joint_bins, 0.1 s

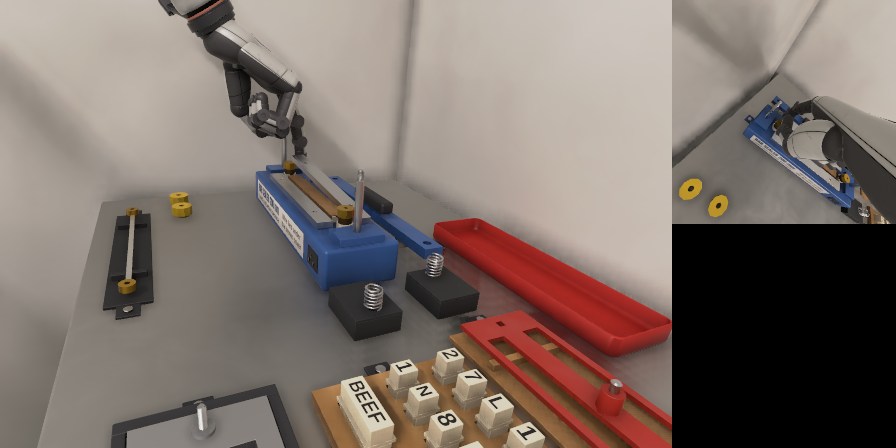R joints -19 7 89 -38 68 21, 643 154 108, -9 2 -100, 97 -24 -9, 0, tips 47 111 134, 40 156 173, 8 57 91, -14 53 84, -31 53 78. Torso joints 326. Base. Camera 270 -430 266, 64 67 -38, 73 -68 5

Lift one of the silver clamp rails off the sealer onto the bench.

128 128 129 128 127 129 0 128 128 128 128 128 128 128 128 128 128 128 128 128 128 128 128 128 128 128
